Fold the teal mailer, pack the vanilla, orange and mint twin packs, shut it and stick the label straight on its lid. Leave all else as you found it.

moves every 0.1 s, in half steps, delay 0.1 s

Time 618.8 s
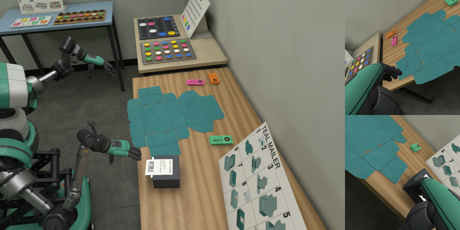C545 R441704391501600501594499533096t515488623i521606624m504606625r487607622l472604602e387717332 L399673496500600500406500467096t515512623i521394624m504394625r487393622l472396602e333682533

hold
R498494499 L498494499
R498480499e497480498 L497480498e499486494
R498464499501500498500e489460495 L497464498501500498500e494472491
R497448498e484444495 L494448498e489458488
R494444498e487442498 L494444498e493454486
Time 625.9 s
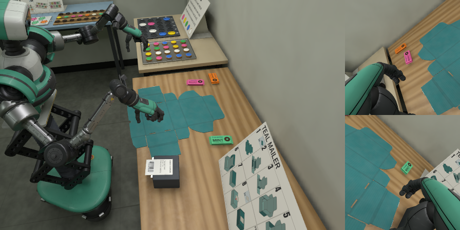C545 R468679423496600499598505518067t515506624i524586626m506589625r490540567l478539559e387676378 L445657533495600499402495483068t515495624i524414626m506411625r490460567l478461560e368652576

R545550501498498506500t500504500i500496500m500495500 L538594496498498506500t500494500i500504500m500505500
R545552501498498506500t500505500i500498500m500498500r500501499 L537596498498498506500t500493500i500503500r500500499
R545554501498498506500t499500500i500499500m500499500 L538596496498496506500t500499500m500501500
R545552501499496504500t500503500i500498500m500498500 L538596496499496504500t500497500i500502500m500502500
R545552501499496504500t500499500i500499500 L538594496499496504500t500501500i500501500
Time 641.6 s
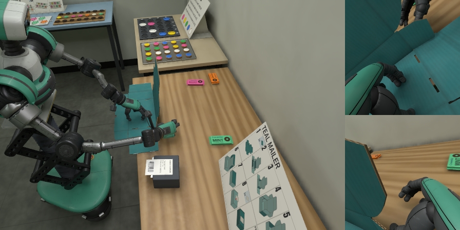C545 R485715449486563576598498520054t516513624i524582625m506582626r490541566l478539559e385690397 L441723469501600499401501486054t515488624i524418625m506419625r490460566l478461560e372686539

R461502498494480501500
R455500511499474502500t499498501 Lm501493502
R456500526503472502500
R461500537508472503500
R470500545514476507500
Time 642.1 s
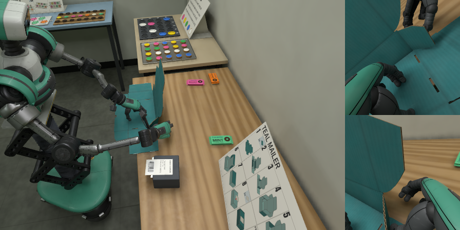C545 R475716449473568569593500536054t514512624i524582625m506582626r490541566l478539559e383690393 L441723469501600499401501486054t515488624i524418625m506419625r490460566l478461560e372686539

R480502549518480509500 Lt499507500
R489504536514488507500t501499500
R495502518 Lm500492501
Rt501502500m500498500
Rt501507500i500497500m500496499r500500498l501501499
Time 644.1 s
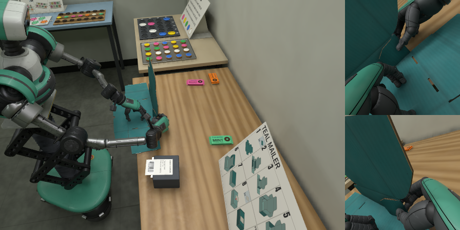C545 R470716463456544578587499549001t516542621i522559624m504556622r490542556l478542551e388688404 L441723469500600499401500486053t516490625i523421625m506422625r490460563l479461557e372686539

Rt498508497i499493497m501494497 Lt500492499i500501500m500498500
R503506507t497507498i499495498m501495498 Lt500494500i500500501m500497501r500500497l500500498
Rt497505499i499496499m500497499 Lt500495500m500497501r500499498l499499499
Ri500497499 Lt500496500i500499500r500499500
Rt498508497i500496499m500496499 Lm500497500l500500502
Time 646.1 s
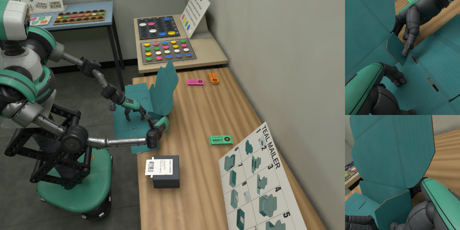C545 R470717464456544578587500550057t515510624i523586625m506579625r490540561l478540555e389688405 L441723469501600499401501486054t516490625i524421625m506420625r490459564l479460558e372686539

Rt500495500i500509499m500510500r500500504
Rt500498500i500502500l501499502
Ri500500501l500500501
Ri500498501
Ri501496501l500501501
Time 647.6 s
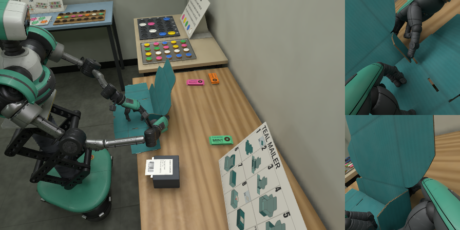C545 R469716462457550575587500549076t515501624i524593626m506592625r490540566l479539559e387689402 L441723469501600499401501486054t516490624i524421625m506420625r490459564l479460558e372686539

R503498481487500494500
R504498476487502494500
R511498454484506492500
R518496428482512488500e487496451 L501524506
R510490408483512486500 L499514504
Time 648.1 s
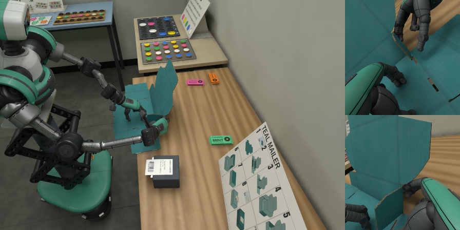C545 R470715453463562569588500547076t515501624i524593626m506592625r490540566l479539559e385690397 L441723469501600499401501486054t516490624i524421625m506420625r490459564l479460558e372686539

R491484404484506487500i500499499 L498502506
R477478404489502488500 L498490503
R472472408490500489500i500499500 L499478504
R478480435493498493500 L497478501m500499501r500500502l500500501
R490490472 L497488501t500501500
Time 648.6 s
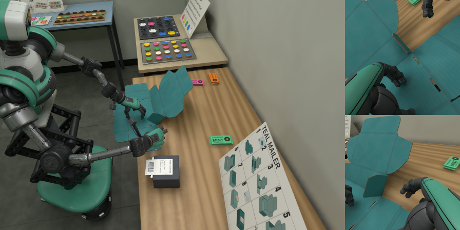C545 R467711429475574563590495543076t515501624i524592625m506592625r490540566l479539559e376690381 L441721469500600500401500486053t515488625i524419626m506419625r491459564l479460558e372685539

Lm500499500
Ll500501501
hold
hold
L498500499
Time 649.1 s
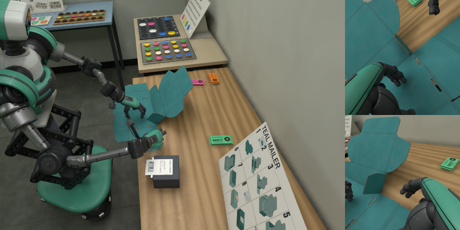C545 R467710427474574562590495543076t515501624i524592626m506592625r490540566l479539559e375689379 L440720469500600500401500486055t515488625i524419626m506418625r491459566l479461560e372685539

R497502501
hold
hold
L498500499
hold
R488500497499500494500 L501500503500506500500t500504500i500495500m500496500
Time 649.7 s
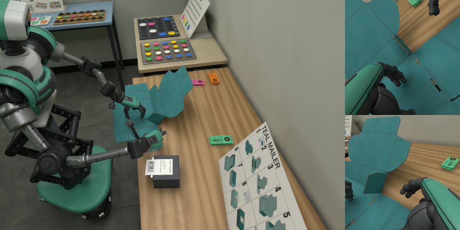C545 R466711427474574562590495543076t515501624i524592626m506592625r490540566l479539559e375689379 L440720469500600500401500486055t515488625i524419626m506418625r491459566l478461560e372685539

R462502489493498481500 L506498513500520500500t500510500i500489500m500490500
R436502484489494469500 L507494522500532500500t500514500i500486500m500486500e496486546
R426502482488494463500 L507494526500538500500
R423502483488494463500 L507494526500540500500
R424504481489492466500 L510494525499538502500
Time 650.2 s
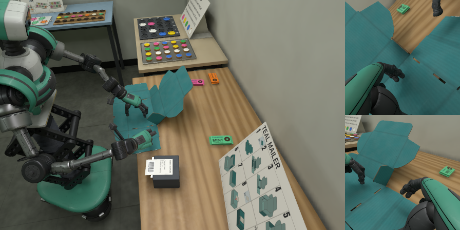C545 R454711424490583555586479547076t515501624i524592626m506592625r490540566l479539559e361693373 L442719473500600501400500509083t515502625i524404626m506404625r491459566l478461560e372683547

R426506482489492466500 L511494524499538502500
R426508482490492465500 L510496525499538502500
R424510481491490466500 L510496525500538500500
R422516480492486468500 L510496525500538500500
R421526482495482471500 L511498524500538500500
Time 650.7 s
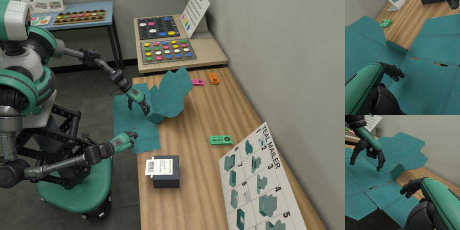C545 R436713419513587547572459555076t515501624i524592626m506592625r490540566l479539559e334695369 L444718480500600501409500542084t515503625i524404626m506403625r491459566l478461560e370679556

R421534482497478472500 L511500524500538500500
R422540480499474473500 L511500524501538498500
R423544483500472474500 L509502523501538498500
R428546493505474474500 L509504523501538498500e503482514
R440550515511478479500 L512504522501538496500
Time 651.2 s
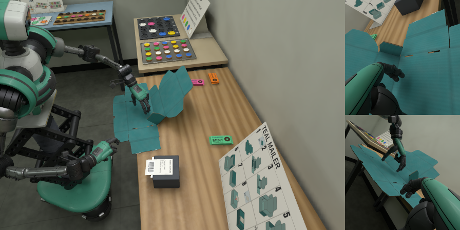C545 R416722414526583549547445569076t515501624i524592626m506592625r490540566l479539559e314695376 L447718486501600501429500570084t515503625i524404626m506403625r491459566l478461560e369675561

R457556541519482482500 L512504522501538496500
R470562564527486484500 L510506521502538497500
R477562578531488485500 L510504521504538498500
R480562585531490485500e515524543 L510504521501538498500
R484554571525492488500e519518526 L508506520501536498500
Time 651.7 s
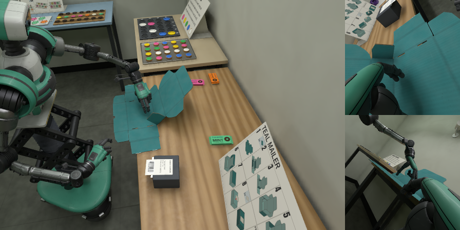C545 R407737428531566568528425560076t515501624i524592626m506592625r490540566l479539559e309700389 L450719491505600502456500590084t515503625i524404626m506403625r491459566l478461560e371672562

R491530539513496494500e513510513 L506516513503526499500
Re504504505 L503526507504514501500
L501532503504506501500
R498500499500500500500 L500530500504502501500
L499528502i499499500
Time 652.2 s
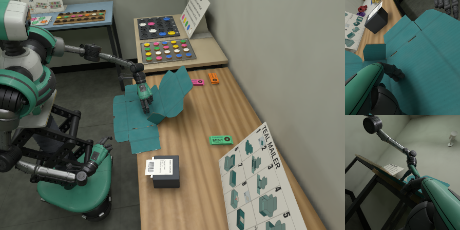C545 R405742436532559574523419554076t515501624i524592626m506592625r490540566l479539559e311703392 L451723494507600502471500596084t515503625i524404626m506403625r491459566l478461560e373672559

hold
L499526502i500498500
hold
hold
hold
R507502497
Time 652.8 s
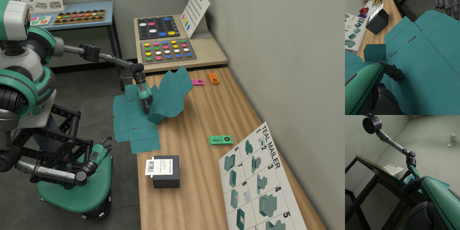C545 R405742436532559574523419554076t515501624i524592626m506592625r490540566l479539559e311703393 L451723494507600501472502596084t515503625i524404626m506403625r491459566l478461560e372673559

Li499498499
hold
hold
R503500499
Li500497500
R510502521503500499500e506500494
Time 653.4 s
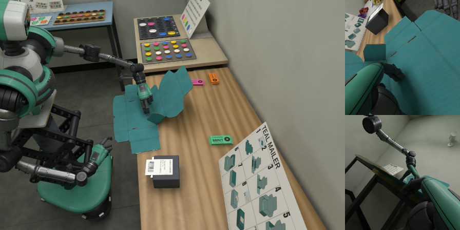C545 R405742436532559574523419554076t515501624i524592626m506592625r490540566l479539559e312703392 L451723494507600501472501596084t515503624i524404625m506403625r491459566l478461560e372673559

R518502545506502499500e511502498
R522496558506504499500e511506509 Lm501500501
R523484553503504499500
R521464545496506502500 Li499497500
R522446536490508505500
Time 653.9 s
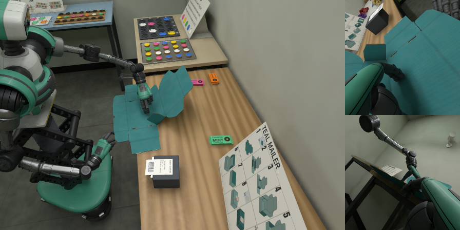C545 R409741446534556576523417551075t515501624i524592626m507590625r490540566l479539559e314704394 L451723494507600501472501596085t515503624i524404625m506403625r491459566l478461560e372673559

R520436528482508510500 Lm501500501
R522432521478510512500m499505500
R527432518478510512500m499506500 Li501497500
R536434511481510511500
R544444510478506512500m499507500
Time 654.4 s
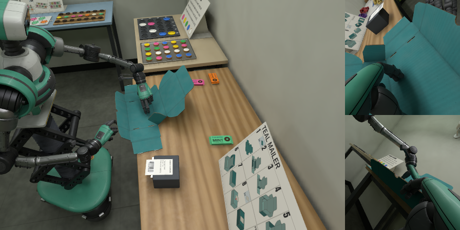C545 R413726452534569564533428561074t515501624i524592626m507589625r490540566l479539559e311701388 L452723494508600501471501596085t515503624i523403626m506403625r491459566l478461560e372673559

R548454507473502516500 Li501496499m502500500
R551464507469500518500m499507500 Lt500495501i501500500m501502500r500500499l500500499
R551470507468502520500m499507500 Lt500491501i501503500m500505500r499500497l501500497
R551480507468502520500 Lt500490501i501504501m500506500
R548486507468502520500m498505500 Lr500500497l501499497
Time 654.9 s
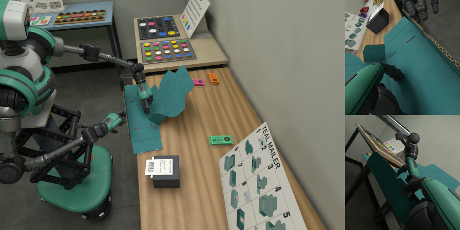C545 R424715454525586544542449575076t515501624i524592626m507592625r490540566l479539559e331700376 L452723494508600501471501596083t515502625i523403626m506403625r490459565l479461559e372673559

R545494508468502520500 Lt501495500m500502500r500500497l501499497
R545498508467502521500 Lt501499500i501503500m500499500
R544506510465502520500m498503500 Lt501501500i501502500m500498500r500500497l500499498
R542512509466502519500 Lt500502500r500499498
R513508502487500508500 Lt501502500i501501500r500499500l500500501
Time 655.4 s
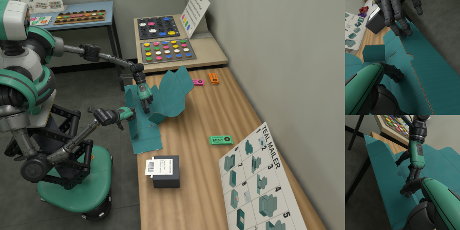C545 R433713455511597519548478585076t515501624i524592626m506594625r490540566l479539559e356698378 L451723494508600501471501596077t515498625i522403626m506407625r490459561l479460555e372672559

R481500490513502494500m497503500 Lt501503500m500498500r500500502
R456500483529502485500 Ll500501502
R445500481530502484500 Lr500501502l500500502
R442508476527504484500m499499501 Lm500498500r500500502l500500502
R438518471523506486500m500498501 Lt500502499
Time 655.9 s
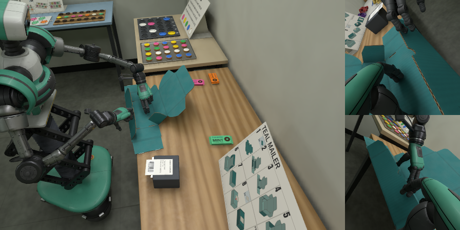C545 R429713453515596524548472583077t515501624i524592626m505595625r490540566l479539559e347698374 L452723493508600502471501596080t515500625i522403625m506406625r490459562l479460556e372672559

R446524462518508490500 L496516502r500500501
R456524454513510494500m501498500e398476488 L496506502505500503500m500498501r500500501l501500501
R467524445509510497500m501498500e416474490 L497488501503500502500r500500502l500500502
R475524440504508498500e433472489 L497472498502500501500t500501500i502501500m501498500
R485518457501506498500e459480493 L498470499500500500500t500501500m501499500
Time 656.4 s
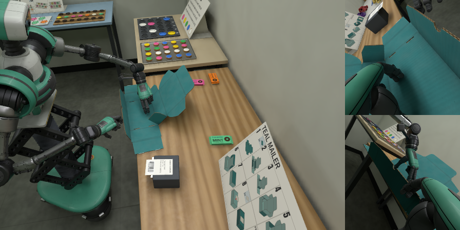C545 R417717443525590537551455574076t515501624i524592626m505593626r490540566l479539559e320693369 L451723494506600502471500596083t515502624i523404625m506404625r490459564l479460558e372672560

Lm500499500r500501501l501501501
hold
hold
hold
R498500499
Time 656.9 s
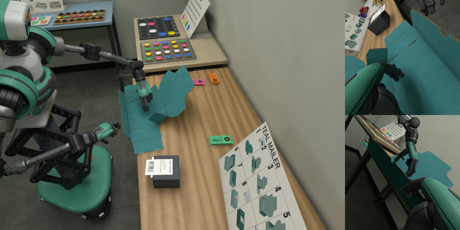C545 R415719438527589536553455572076t515501624i524592626m506592626r490540566l479539559e315690368 L451719494506600502471500596084t515503624i524403625m506403625r490460566l479461560e373671560

R501506491502502501500 L499494497500494500500t500497500i500503500m500504500
R512518474504508498500 L495482492499480502500t500494501i500504501m500502500l500500499
R521530461505512496500 L492472490498468503500t500498500i500503500
R523534453506514494500 L488466490497462505500i500501500m500501500
R520530458505512496500 L489466488497460505500t500501500
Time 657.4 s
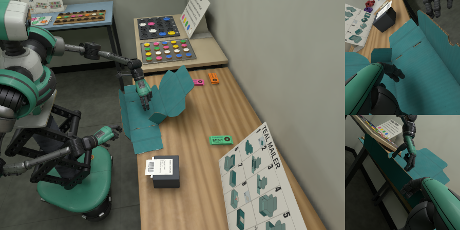C545 R417722435529588537555453569076t515501624i524592626m506592626r490540566l479539559e313690369 L450717493505600502463500593078t515499625i524406626m506405625r490460566l479461559e372670562

R511518476 L486468488497460505500l500500501e493488517
L483472489497462505500
R501500498 L479476491497462505500
L474480488497462505500
L469484489497460505500
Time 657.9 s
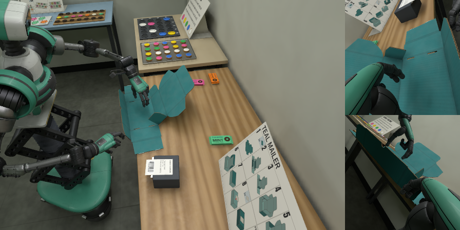C545 R421727428533587537558450564076t515501624i524592626m506592626r490540566l479539559e312691370 L446708490500600500431500572078t515500625i524407625m506406625r490460566l479461560e370668566

L464490489497460505500
L462492489497462505500
L462492489497462505500
L461494491497462505500
L461494491497462505500
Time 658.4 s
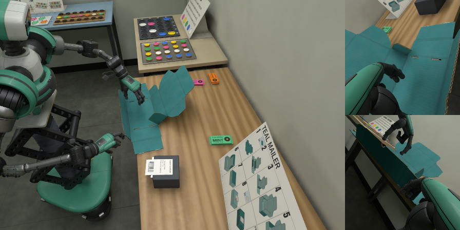C545 R421727428533587537558450564076t515501624i524592626m506592626r490540566l479539559e312691370 L437705487496600496410498544078t515500625i524407625m506406625r490460566l479461560e367670568

L461494491497462505500
L460494488497460505500
L460494488498460506500
L466502490498464506500e505510484
L479528491499472504500e502514487
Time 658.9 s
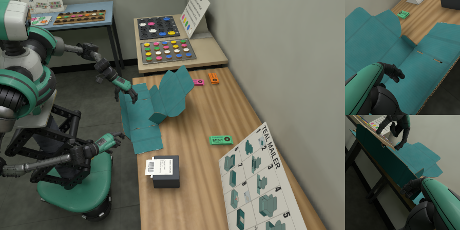C545 R421727428533587537558450564076t515501624i524592626m506592626r490540566l479539559e312691370 L426704484494599491401495511078t515500625i524407625m506406625r490460566l479461560e366674566

L496550495499480502500e494520487
L506562499499486502500e490522489
L513560502500492500500
L512558503
L511550502
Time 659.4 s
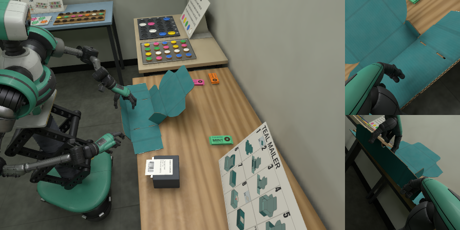C545 R421727428533587537558450564076t515501624i524592626m506592626r490540566l479539559e312691370 L425715483494599489400493493078t515500625i524407625m506406625r490460566l479461560e365679563

L506540502
L503528502501504503500
L501516506501512506500
L503512509501522510500
L505510510500526514500t500499500
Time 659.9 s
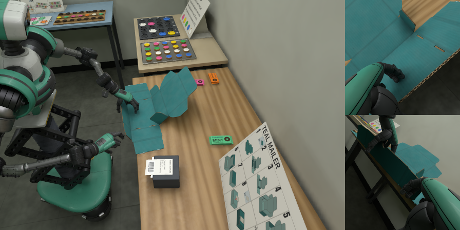C545 R420727428533587537558450564076t515501624i524592626m506592626r490540566l479539559e312691370 L427723484493599490400493497078t515501624i524407625m506407624r490460566l479461560e363680563

L505510510502526516500t500499500
L502508511502526516500m501497502
L502508511501526517500m501495502
L502508511501526517500t500499500
L502508511502526516500m500493502
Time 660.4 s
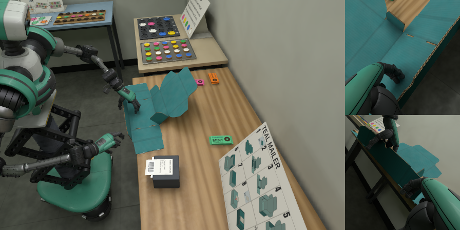C545 R420727428533587537558450564076t515501624i524592626m506592626r490540566l479539559e312691370 L428722486484599494402486517076t515500625i524407625m506410624r490460566l479461560e365677565

L502508511503526517500m500492502
L502508508502522516500m500491503
L500510507m500490503
L499512504500504507500m500489502
L498514503m500488501
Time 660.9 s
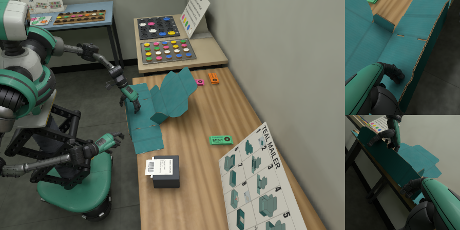C545 R420727428533587537558450564076t515501624i524592626m506592626r490540566l479539559e312691370 L429721488475597499410477536075t515499624i524406625m507411625r490460566l479461560e367674565

Lm499487501
Lt499500499m499486500
Lm499485500
R503500502 Lm499484500
R502500504 Lt500501500
Lm500483500
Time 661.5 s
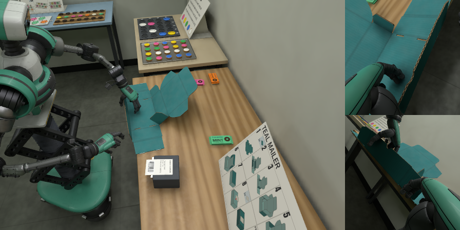C545 R420727428533587537558450564076t515501624i524592626m506592626r490540566l479539559e312691370 L428721488475597499410477536075t515499624i524407625m506410625r490460566l479461560e367674565

hold
Lm500482500
R503500499500502500500 Lt500500501m500482500
R516490501501504498500 Lm500481500
R533478505505506496500 Lm500480500
R548476507504502498500
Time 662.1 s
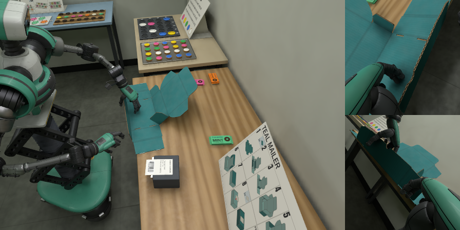C545 R421726428534586537558449564076t515501624i524592626m506592626r490540566l479539559e313691371 L428721488474597499410476536077t515501624i524407625m506409625r490460566l479461560e367674565

R553482506499496502500 Lm500480499
R557488508495490504500 Lm500479499
R558490510494486506500
R555490519491478506500
R551488528487472508500m501501499
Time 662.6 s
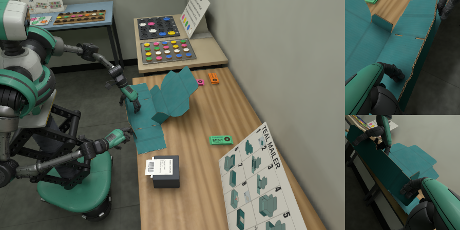C545 R434721430532587538556451567075t515501624i524592626m506591626r490540566l479539559e328694368 L429720488475597499410477536079t515500625i524407625m506405625r490460566l479461560e367674565

R542486535483470511500m501502499 Lm500483500
R534486536480472513500
R525488538478472512500 Lm500484500
R520488539476472511500 Lm500484500
R509490544477472509500
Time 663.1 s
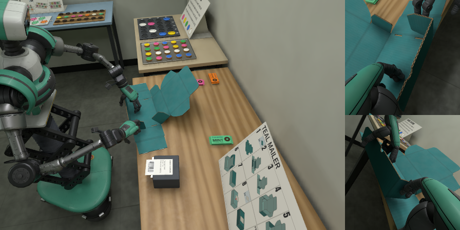C545 R442718439515594530540467585074t515501624i523589626m507592625r490540566l479539559e354691367 L429720488475597499410477536079t515500625i524407625m506405625r490460566l479461560e367674565

R498492551480472508500i500504499 Lm500485500
R484494549484474506500 Lt500499500i500502500m500495501
R475496541486476503500 Lt500494500i500504500m500502500r500499498l500499498
R469500530492482502500i501503500m500500501 Lt500490501i500506501m500505501r500500497l501500497
R472504517497488501500 Lt500493501i500503501m500504501r500500497l501500497
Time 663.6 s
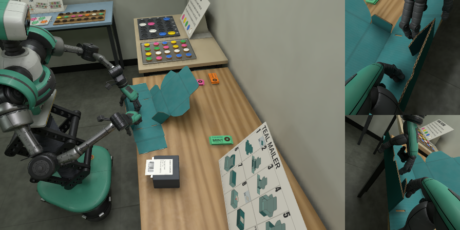C545 R440716449503599515520485597076t515501624i523592625m507592625r490540566l479539559e369689373 L429721488475597499410477536076t515499625i524409625m506406625r490460566l479461560e367674565

R496502499502500501500 Lt500496500i500503500m500504501r500500497l501500497
R525500483503510499500i502500500 Lt500499500r500500497
R539500466506520499500i502499500 Lt499500500i500500499m500501501l500499498
R533502453511526498500 Lt499502500r499499499
R518506447518526495500i501499500 Li500498500m499500501l500499500
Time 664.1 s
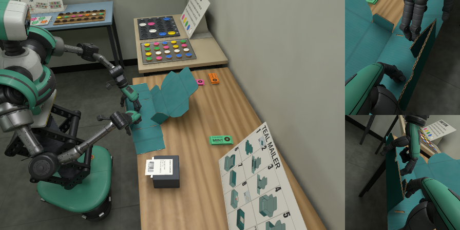C545 R441716448504599515522484596077t515501624i524594625m507592626r490540566l479539559e368689372 L429721488475597499410477536068t516495625i524413625m507409624r491460561l479460555e367674565

R506508447522524493500i500499500 Lr500499501l500500501
R498512451524522489500 Lt500501499r500500502l500501502
R492514457524522489500 Lt500501500r500500502
R489516459522522488500i499499500 Lr500500502l500500502
R489514462522520488500
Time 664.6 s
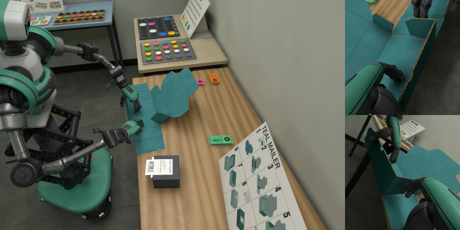C545 R443718436515593532540464584076t515501624i524592625m507592626r490540566l479539559e352690366 L429721488475597499410477536072t515497624i524411625m507409624r490459562l479461556e367674565

R493510474515514491500 Lr500500501
R498506489 Lr500500501
hold
Ll501501501
hold
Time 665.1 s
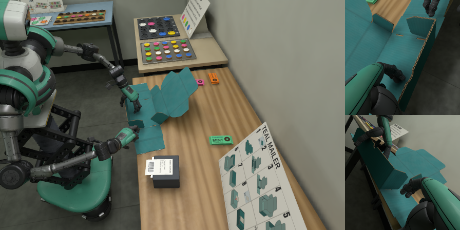C545 R442720430525588540546453575076t515501624i523592625m507592626r490540566l479539559e342693366 L429721488474597499410477536073t515498625i524411625m507409624r490459564l478460558e367674565

hold
R499500502
hold
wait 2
R506494499493510507500
R509488497484522513500
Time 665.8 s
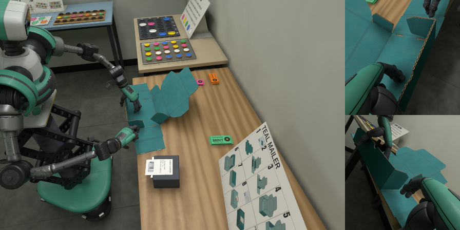C545 R441720431524589539546454576076t515501624i523592625m507592626r490540566l479539559e342693366 L429721488475597499410477536073t515498625i524411625m507409624r490459564l479461559e367674565

R514482497479528517500
R514482497481528518500
R515482495481526518500
R517484497481526518500
R526486500481528518500
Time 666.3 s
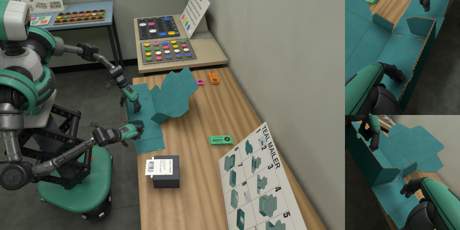C545 R444716429516597519569475568076t515501624i523592625m507592626r490540566l479539559e347688362 L429721488475597499410477536073t515498625i524411625m507409624r490459564l479461559e367674565

R537490502484530518500
R551496507485530519500
R563502510487530520500
R572504514489530521500
R574506515490530519500
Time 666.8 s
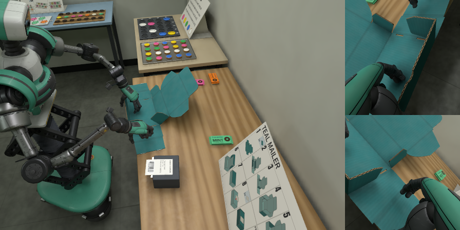C545 R456715429501600503587497549076t515501624i523592625m507592626r490540566l479539559e363689370 L429721488475597499410477536073t515498625i524411625m507409624r490459564l479461559e367674565

R574506515490530519500
R572506514488530518500
R561512513490524515500
R544520510493516510500
R521530504497508505500
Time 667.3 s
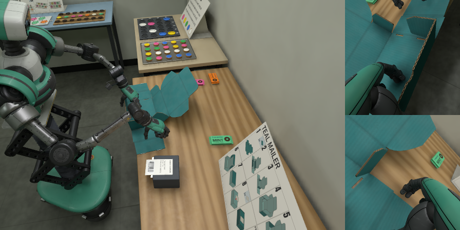C545 R472717432485599496595516526076t515501624i523592625m507592626r490540566l479539559e384686387 L429721488475597499410477536073t515498625i524411625m507409624r490459564l479461559e367674565

R504534501
R488526497500502500500
R477510495 L495512504501502506500
R475508491500504500500 L497512505501504506500
R479508491500506500500m499498500 L497512505503506507500e503494502
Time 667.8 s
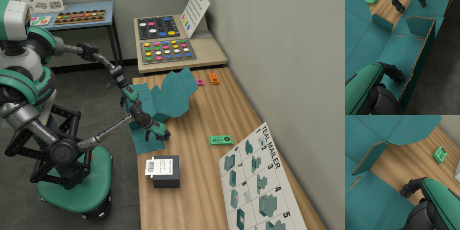C545 R471722432484599496596517523076t515501624i523592625m507593625r490540566l479539559e384687388 L429721488475597499410477537073t515498625i524411625m506409624r490459564l479461559e367674565

R483506489499508502500 L497512508503508507500
R482506488499508504500m499497500 L497512508501510506500
R482506488499510504500 L498512506499508504500
R483506489501508503500 L499512504502508504500
R488506492499506502500i500499501m500497501
